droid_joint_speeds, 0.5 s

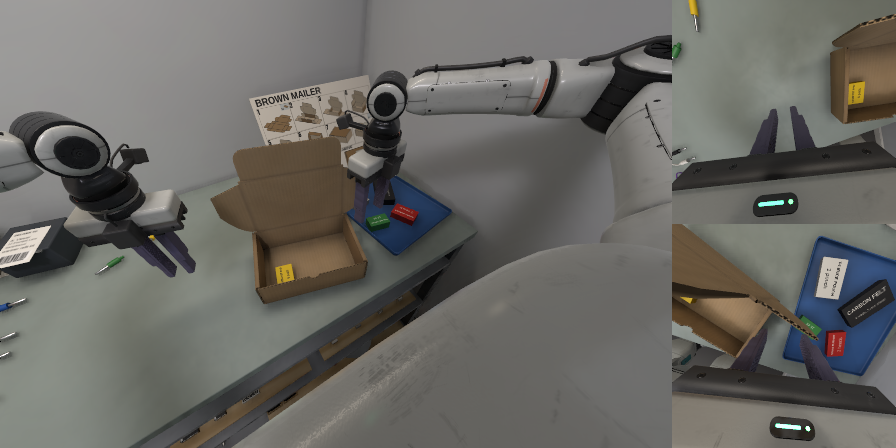R joints 109 62 -113 106 96 -81 28, 444 -320 117, 2 0 -100, 24 -97 0, 61. L joints 103 23 -107 86 103 -79 44, 499 98 123, 0 0 -100, -27 -96 0, 24. Torso joints 398. Base. Head -31 48. Camera 137 -40 516, 57 -34 -74, -52 -86 0

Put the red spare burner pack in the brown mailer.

[0.01, 0.30, -0.16, -0.44, -0.01, 0.04, -1.13, 0.52, 0.01, 0.00, 0.01, 0.00, 0.01, -0.01, 0.00, 0.81, -0.006, 0.000, 0.000, 0.000, 0.00, 0.00]
